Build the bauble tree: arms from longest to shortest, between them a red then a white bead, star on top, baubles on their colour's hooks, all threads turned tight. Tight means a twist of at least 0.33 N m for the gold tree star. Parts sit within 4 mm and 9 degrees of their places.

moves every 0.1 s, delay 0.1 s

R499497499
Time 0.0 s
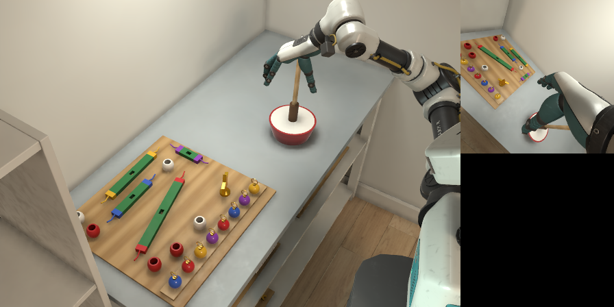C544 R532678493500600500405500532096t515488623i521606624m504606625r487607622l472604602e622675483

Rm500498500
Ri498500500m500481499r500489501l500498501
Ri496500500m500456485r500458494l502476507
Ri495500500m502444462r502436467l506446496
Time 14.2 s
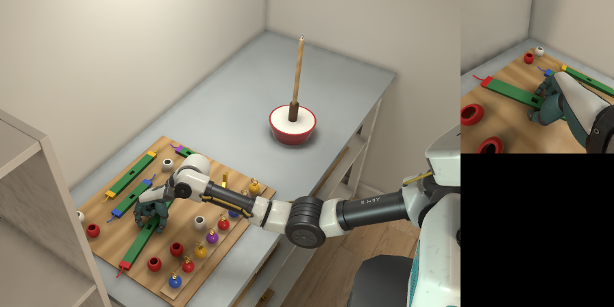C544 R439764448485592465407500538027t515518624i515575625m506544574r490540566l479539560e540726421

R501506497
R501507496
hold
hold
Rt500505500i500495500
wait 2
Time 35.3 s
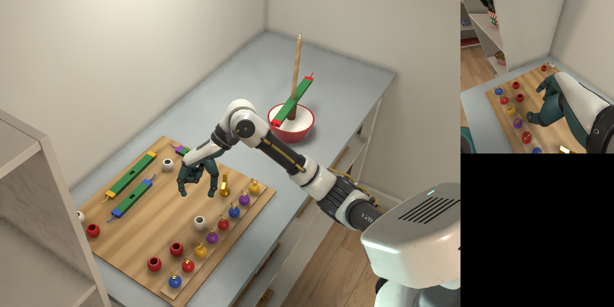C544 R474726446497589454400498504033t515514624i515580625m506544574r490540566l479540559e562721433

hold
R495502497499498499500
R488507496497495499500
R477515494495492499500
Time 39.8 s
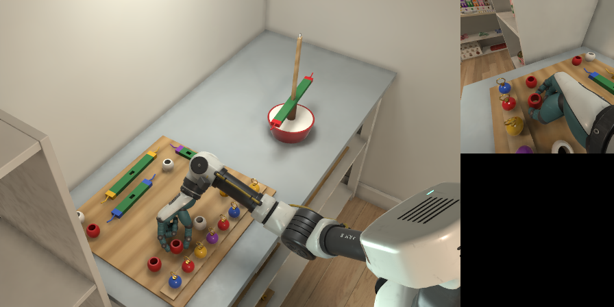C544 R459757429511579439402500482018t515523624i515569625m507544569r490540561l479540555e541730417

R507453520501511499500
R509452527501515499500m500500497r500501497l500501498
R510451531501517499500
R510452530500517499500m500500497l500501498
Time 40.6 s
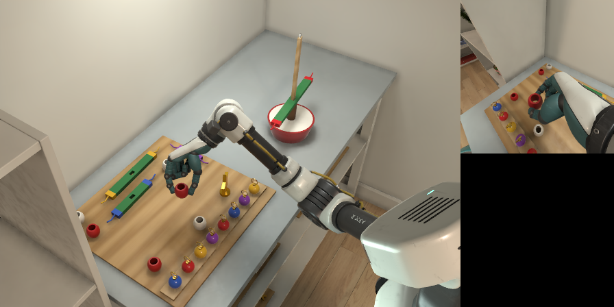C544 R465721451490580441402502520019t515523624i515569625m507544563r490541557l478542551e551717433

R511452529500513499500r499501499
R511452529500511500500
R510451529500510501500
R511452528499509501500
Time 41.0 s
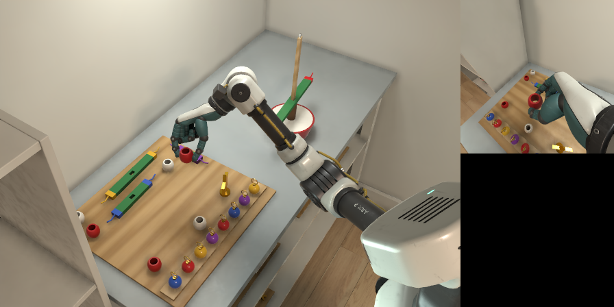C544 R468702464480580444407503537019t515523624i515569625m507545562r490542556l478542551e550706438

R511451527499507501500
R511451527499505501500
R511451526500504501500
R510452523500505502500
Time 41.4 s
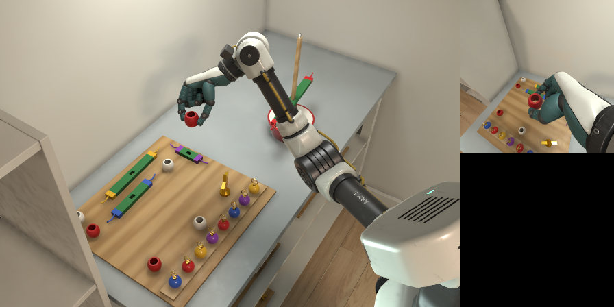C544 R472683476474579444411502545019t515523624i515569625m507545562r490542556l478542551e544691440

R510453520501505502500
R508459516501505501500
R506468510502504500500
R503483504502503500500
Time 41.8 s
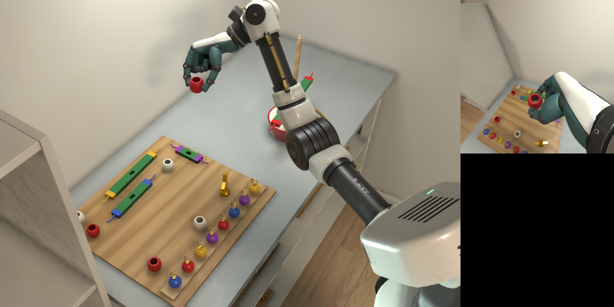C544 R475667484469578446414501551019t515523624i515569625m507545562r490542556l478542551e538674438

R502498500
R501506498500501500500
hold
hold
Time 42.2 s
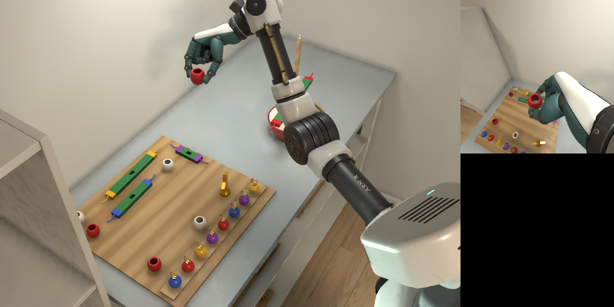C544 R476666485468579448415500553019t515523624i515569625m507545562r490542556l478542551e539676439

hold
hold
B500499499
B503494491
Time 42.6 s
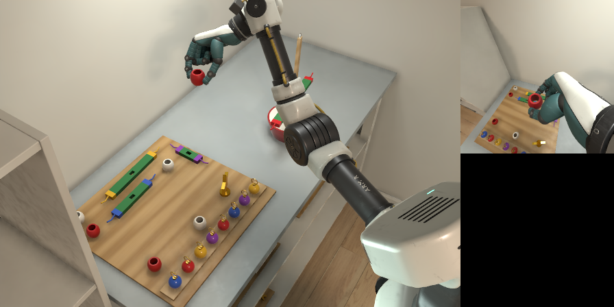C544 R476666485468579448415500553019t515523624i515569625m507545562r490542556l478542551e539676439

B509484477
B515473460
B520463446
B523455435
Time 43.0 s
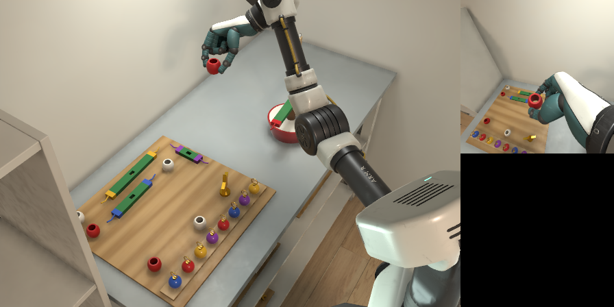C544 R492666505462579452421500562019t515523624i515569625m507545562r490542556l478542551e550675453

B525451430
B524451429
B522455434
B519462444
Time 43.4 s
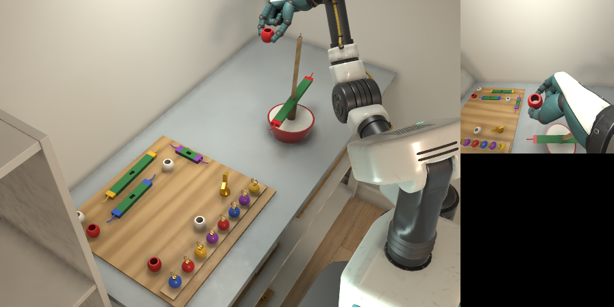C544 R530667541453579460435500576019t515523624i515569625m507545562r490542556l478542551e576676476

B516471456
B510482472
hold
hold
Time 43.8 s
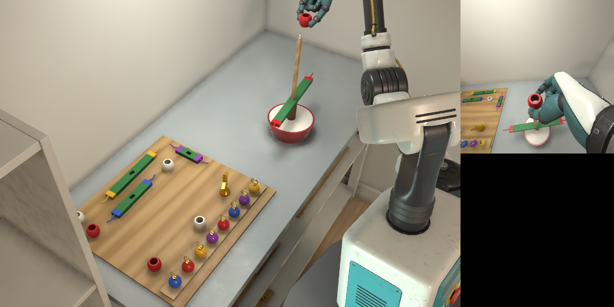C544 R549666553450579464442500582019t515523624i515569625m507545562r490542556l478542551e589676485

hold
hold
Rt500517496r500501500
hold
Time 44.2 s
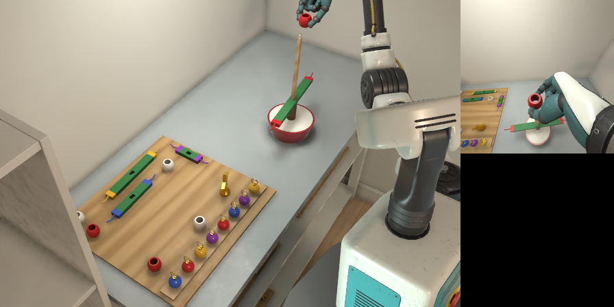C544 R548666551450579464442500581019t515523624i515569625m507545562r490542556l478542551e589676485

hold
hold
hold
hold
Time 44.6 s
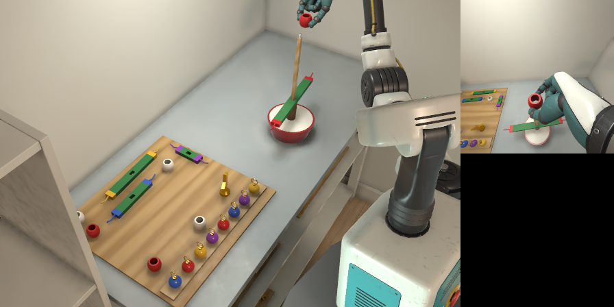C544 R548666552450579464442500581019t514523624i515569625m507545562r490543556l478542551e589676485

hold
R497505497
R493511496499500501500
R492516496
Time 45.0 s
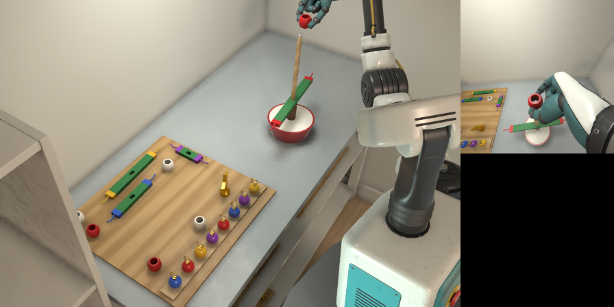C544 R547668551450579464442500581019t514523624i515569625m507545562r490543556l478542551e589678485

R495515496
R498512497
R500508497
R500505498
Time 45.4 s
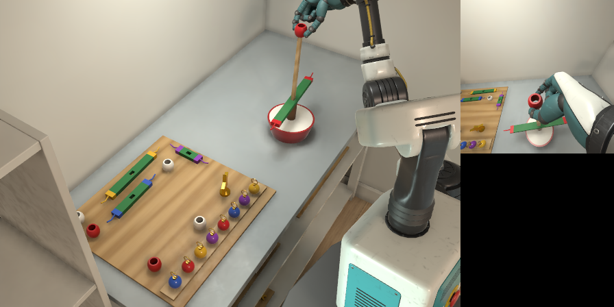C544 R546674551449578464442500581019t514523624i515569625m507545562r490543556l478542551e592684485

R500504498
R500503498
R500503498
R500502498
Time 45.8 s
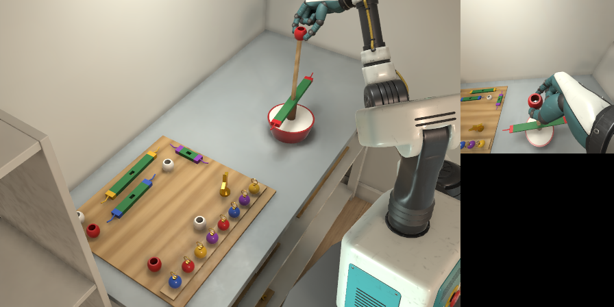C544 R545676551449578463442501581019t514523624i515569625m507545562r490543556l478542551e592686484

hold
hold
hold
R500504497t501514497i502486497
R500511497t501512497i502488497
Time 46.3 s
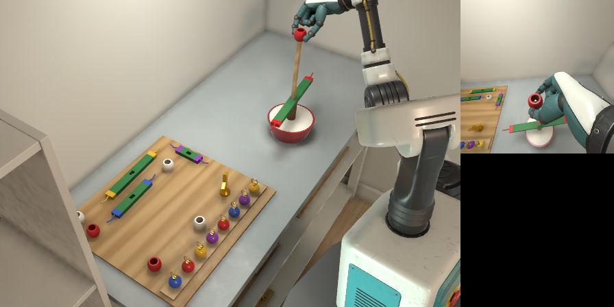C544 R545677551449578464442500581019t514523624i514569625m507545562r490543556l478542551e593687484

R501521498t501510498i502490498
R501527498t501509498
R500533498i502491498
R500534498t501508499i501492498
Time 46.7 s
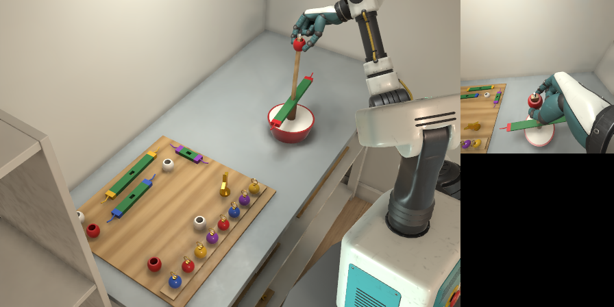C544 R546688551449578464442501581019t514522624i515569625m507545562r490543556l478542551e598695483

R500534498
R500533498
R500534498t501508499i501493499m500500501
R500535498
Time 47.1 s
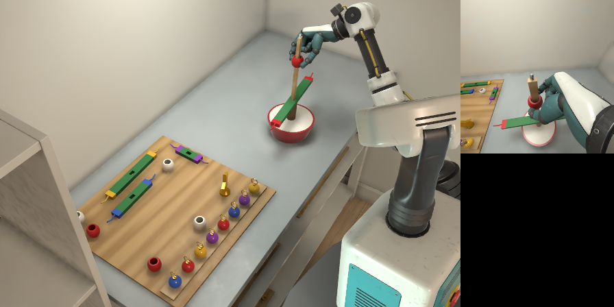C544 R545702551450578464442500581020t514522624i515569625m507545563r490543556l478542551e604703480

R500534498
R500533498r500500501
R500534498
R500534498m500500501l501499501
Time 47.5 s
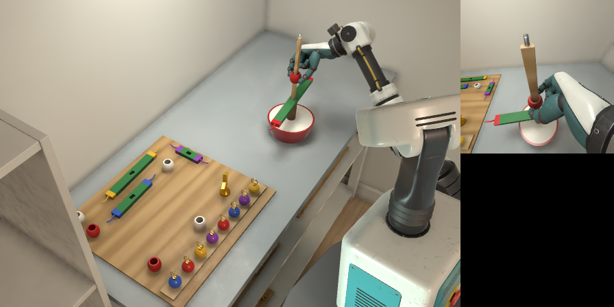C544 R546717551449578463442500581020t514523624i515569626m507545563r490543557l478542551e608709477

R500531498
R500526498
R500519498
R500513498
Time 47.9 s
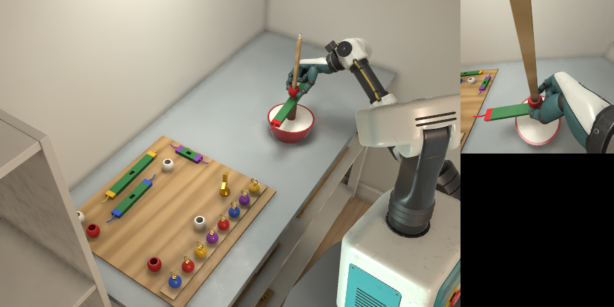C544 R546728551449578463442500581020t514523624i515569626m507545564r490543557l479541552e610713475

hold
hold
R500498498
Rt502507499
hold
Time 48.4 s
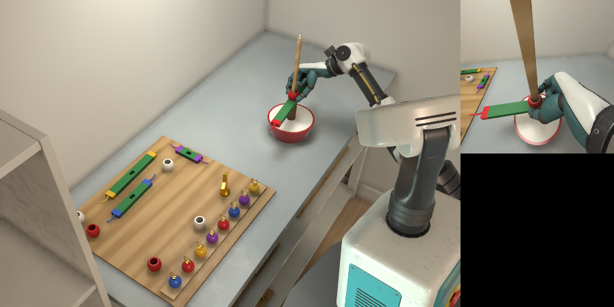C544 R546730551449578464442500581020t514523624i515569626m507545564r490543557l479541552e610713475

Rt501503499i500496499
Rt499500500i500500501
Rt499498500i500502500
Rt499496500i500504500
Rt500491500i500510499m500499502r500500502l500500502
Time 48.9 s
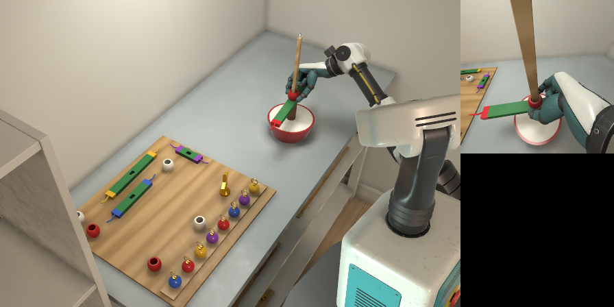C544 R545730551449578463442500581023t514520624i515572626m507545564r490543557l479541552e610713475

Rt501493500m500499505r500498504l500499502
Ri500506500m500500506r500500504l500498505
Ri500501500m500500506r500498505l500499503
Rm500500505r500499505l500500503
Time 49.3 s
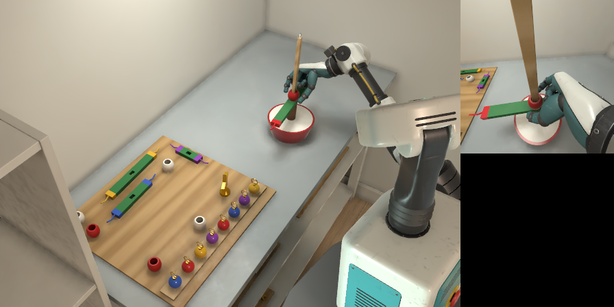C544 R545730551449578463442500581034t515514624i515580626m507544570r490542562l478539556e610713475

Rl501500502
R503495501
R508491504l501500502
R514482507
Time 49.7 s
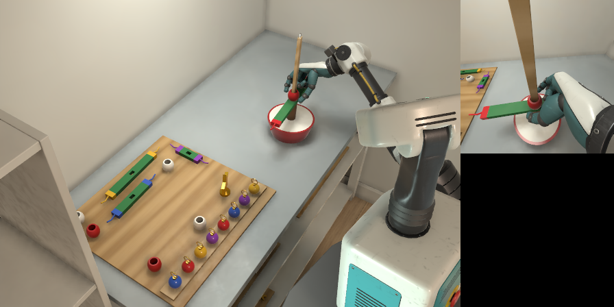C544 R547729552449578463442501581034t515513624i515580625m507544574r490541566l479539558e610712476

R517472509m500500501l500500501
R516460508500501500500
R510451504
R506444501500502500500
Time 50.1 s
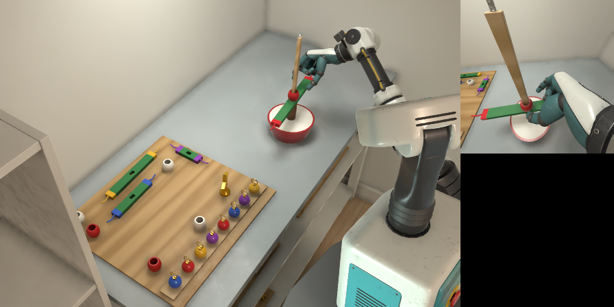C544 R553716556449578464443501582033t515513624i515580625m507544574r490541566l479539559e609705479

R503440499500502499500
R501440497500502499500
R498440495500502500500
R493442493500503500500
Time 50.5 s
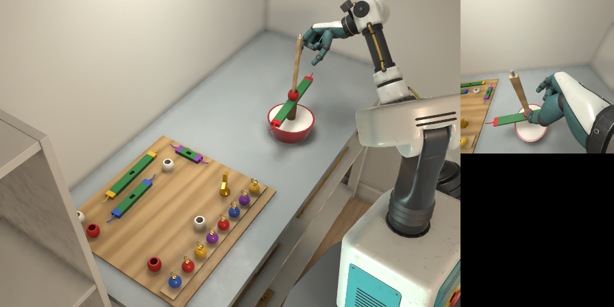C544 R553693555448578465445501584033t515513624i515580625m507544574r490541566l479539559e603695483

R487442491501503500500
R478450487501503500500
R470461483500503500500
R462477480499503500500
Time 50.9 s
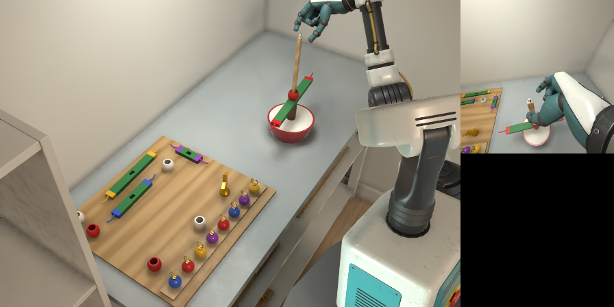C544 R545674552447578468449501586033t515513624i515580625m507544574r490541566l479539559e592687484

R455490477500503500500
R451503475500503500500
R450513475
R451519476500502501500
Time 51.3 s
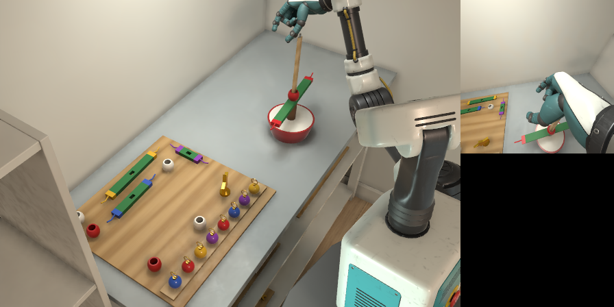C544 R527674543446578470453501588033t515513624i515580625m507544574r490541566l479539559e581694482

R452524477500502501500
R454527477
R455529477500501500500
R456530478500502500500
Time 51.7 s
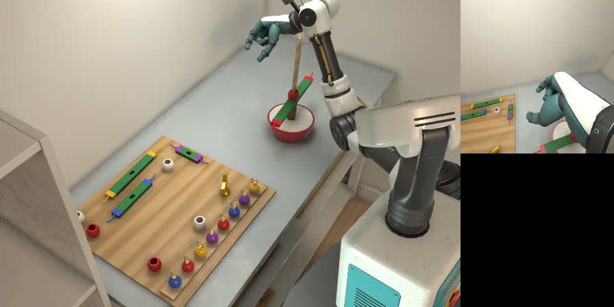C544 R508685534445578471455501589033t515513624i515580625m507544574r490541566l479539559e571705476

R457532478500502500500
R459533479500502500500
R460535479500502500500
R461536480500502500500
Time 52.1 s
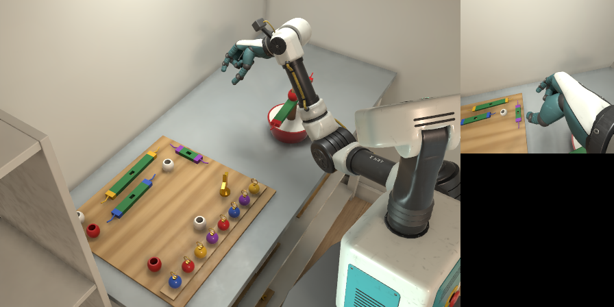C544 R491698527444578472457501590033t515513624i515580625m507544574r490541566l479539559e559715466

R462539480500502500500
R463540480501502500500
R464541481501503500500
R465542481
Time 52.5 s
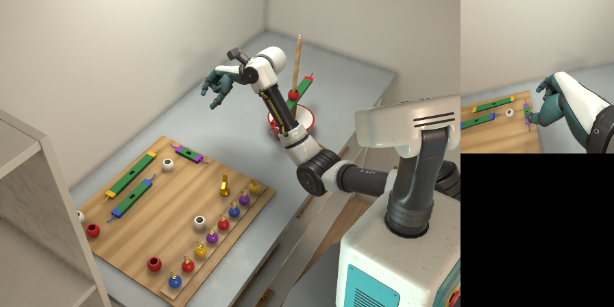C544 R476715519443578474460501592033t515513624i515580625m507544574r490541566l479539559e550723454

R467543482500502500500
R469544483501502500500
R470545483501503500500
R472543484
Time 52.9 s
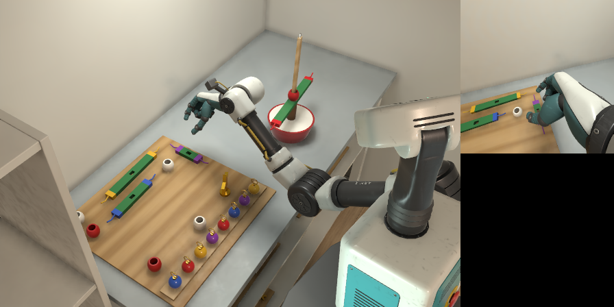C544 R463733513443578476462500593033t515513624i515580625m507544574r490541566l479539559e545728442

R475540486500502499500
R481534489
R487524493
R493512496
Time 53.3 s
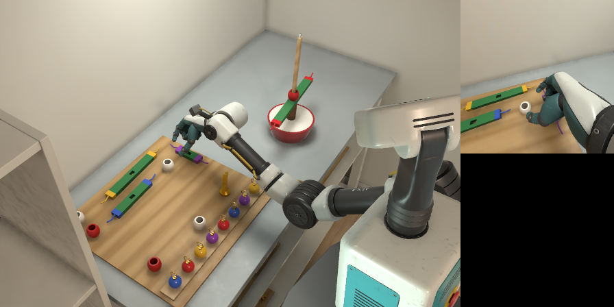C544 R455748509443579477464501593033t515513624i515580625m507544574r490541566l479539559e542729437

R497503498
hold
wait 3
R496502497501500500500
R490507495
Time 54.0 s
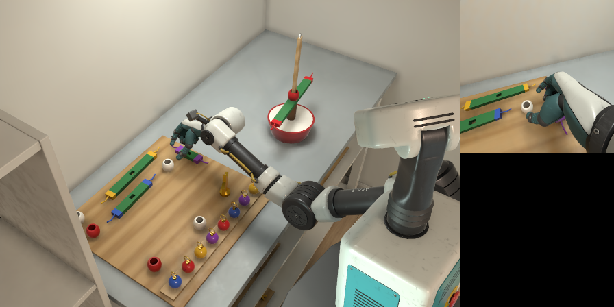C544 R454749509443579477464501593033t515513624i515580625m507544574r490541566l479539559e542729436

R485514492
R484519491501500501500
R489522493
R495521497
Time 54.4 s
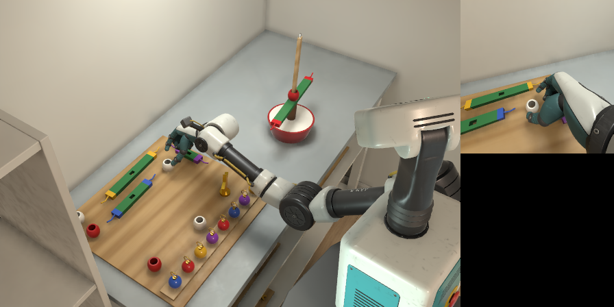C544 R448756506442579478464499593033t515513624i515580625m507544574r490541566l479539559e539728435

R499516499
R500512499
hold
hold
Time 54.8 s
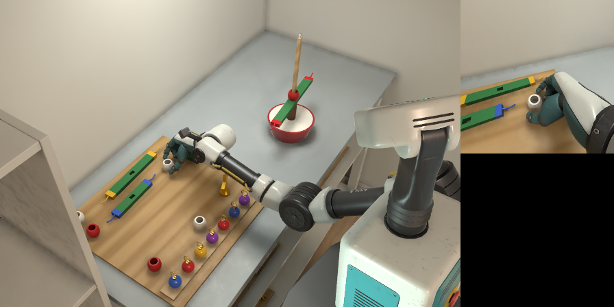C544 R447763506442579478464499593033t515513624i515580625m507544574r490541566l479539559e540728435

R501498499
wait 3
Rt500505500i500495500
hold
Rt500505500i500495500
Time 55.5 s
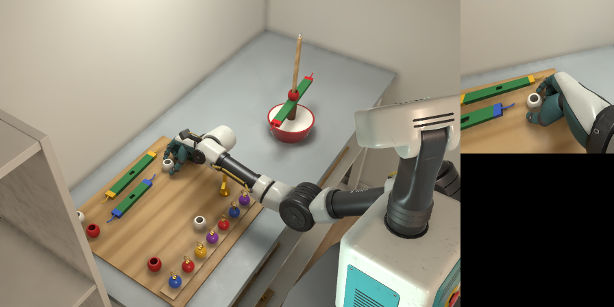C544 R448763506442579478464499593030t515515624i515578626m507544574r490541566l479539559e540728435

Rt500504500i500495500
Rt500504500i500495500
Rt500504500i500495500
Rt500504500i500494500
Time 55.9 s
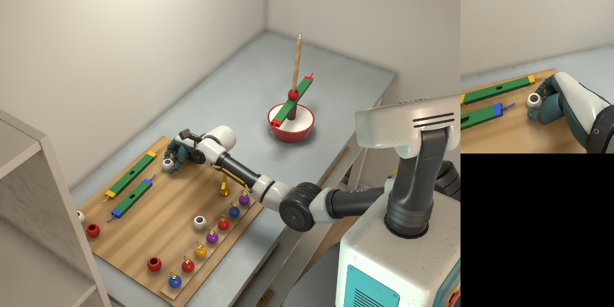C544 R448763506442579478464499593022t515520624i515572626m507544574r490541566l479539559e540728435

Rt500501500i500497500
Rt500506499i500494499m500500499
Rt501513497i502488497m500500497r500500497l500500498
R500497498t501518496i502483495l501500497
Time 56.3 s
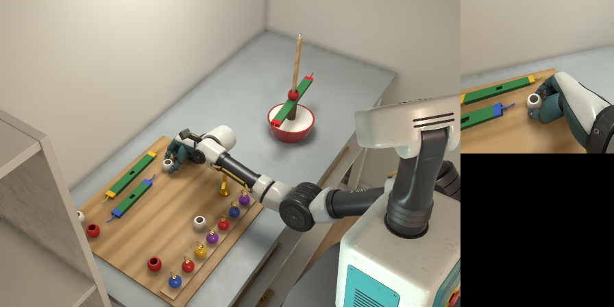C544 R448763506442579478464499593019t515522624i515569626m507544573r490541565l478539559e540728435

R500490498m500500497r500500497
R501481499t501518496i502482495m500500497r500500497l501501498
R504468501500499500500m500500497l501501498
R510459504m500500497r500500497l500500498
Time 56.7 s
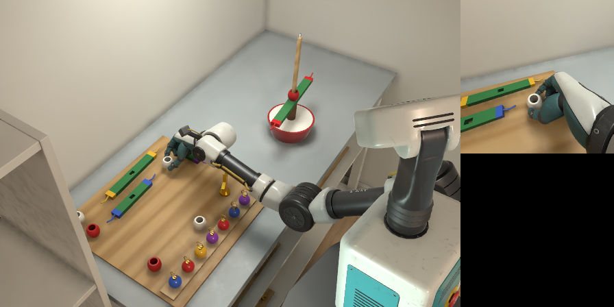C544 R448757506442579478464499593019t515522624i515568625m507544569r490541561l479540555e540728435

R521454510500498500500m500500497r500500497l500500498
R531455515500497499500
R537455518500496499500m500500497r500501497l500501498
R538455519500496500500
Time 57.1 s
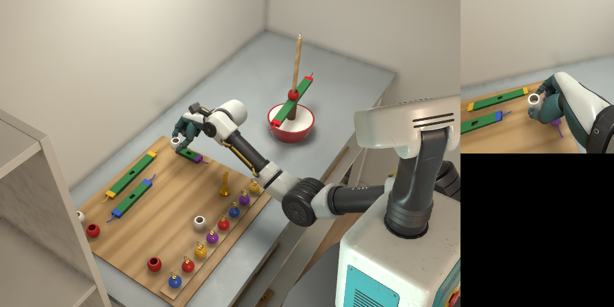C544 R459739512444579476461499592019t515522624i515568625m507544566r490541558l479540553e543728441

R538455519500496500500m500500497l500501498
R538456518501496500500
R538456518501496500500m500501498r500501499l500501499
R538457518500497500500
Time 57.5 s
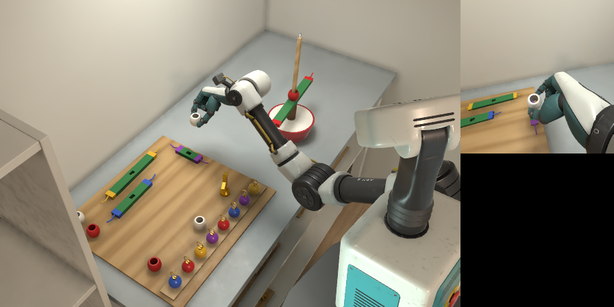C544 R474723520445579474456499590019t515522624i515568625m507544563r490541557l478541551e551725452

R539456519500497500500
R539458519500496499500
R540457520
R540457519500497500500
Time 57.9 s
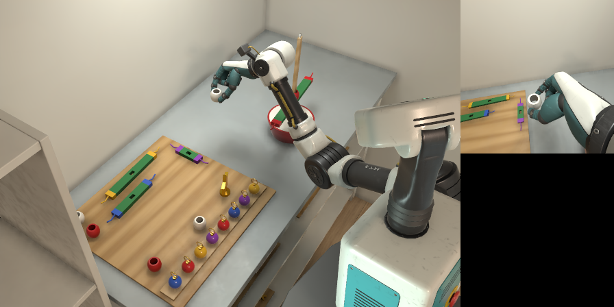C544 R490706528446580472452499588019t515522624i515568625m507545563r490542556l478542551e560718465

R540459519500497500500
R541459520501496500500
R541460520501497500500
R542461520500497500500
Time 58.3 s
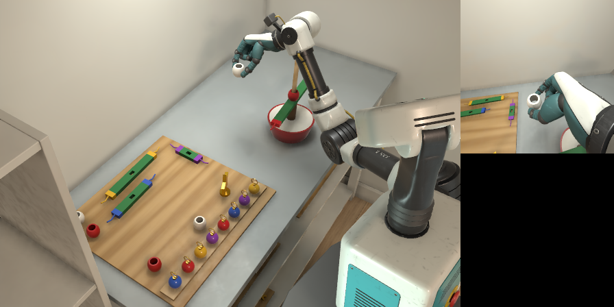C544 R506690536447580470448498586019t515522624i515568625m507545563r490542556l478542551e571706475

R543463520500497500500
R545464521
R546466520501498500500
R547467519500498500500
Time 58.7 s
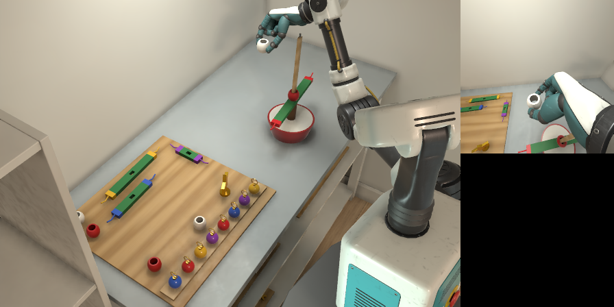C544 R524677545448580468446498584019t515522624i515568625m507545563r490542556l478542551e579692482

R546470516500497500500
R545473512499497500500
R537480507499497500500
R528487503499498500500
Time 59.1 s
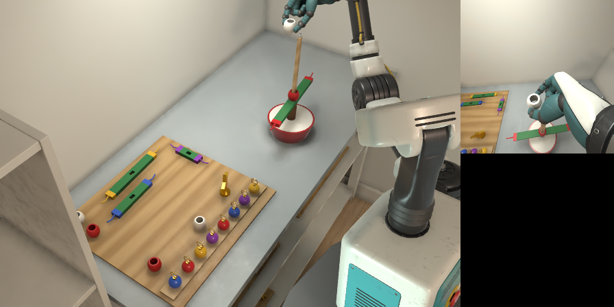C544 R542667551449579465442499581019t515522624i515568625m507545563r490542556l478542551e586678484

R515498500
R507505498
R502506498
R500502498500499500500
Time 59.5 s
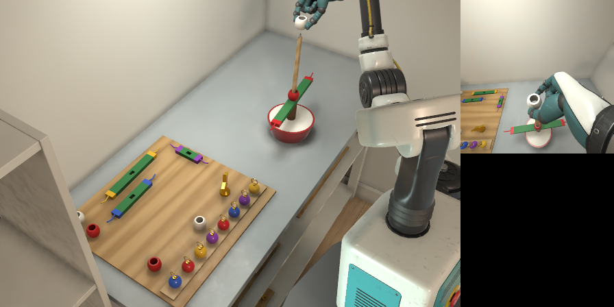C544 R546668552450579464441500581019t515522624i515568625m507545563r490542556l478542551e588678485

hold
R500498497
hold
R500501497
R500507498499500499500
